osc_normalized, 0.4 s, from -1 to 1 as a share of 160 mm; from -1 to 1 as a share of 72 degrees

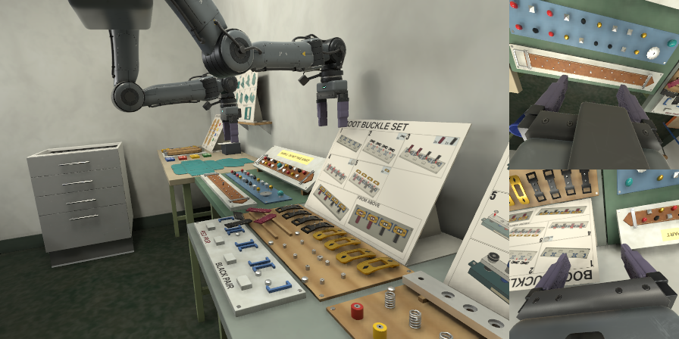R 579 -67 1057, 0 0 -100, -4 100 0, 94. L 352 303 1003, 0 0 -100, 0 -100 0, 94. Base. Camera 28 -944 1130, 31 93 -20, 94 -33 -7

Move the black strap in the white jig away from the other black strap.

[-0.526, -0.018, -0.281, 0.000, -0.004, 0.281, -0.72, 0.000, 0.000, 0.000, 0.000, 0.000, 0.000, -1.00, 0.000, 0.000, 0.000]
